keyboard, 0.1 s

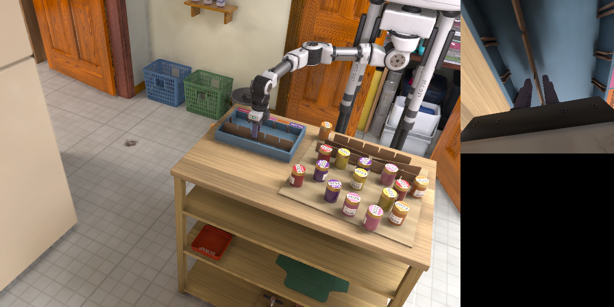R 161 892 1327, 0 100 0, 42 0 91, 22. Base. Camera 1783, 4 60 80, 100 -6 0

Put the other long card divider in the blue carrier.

> r7
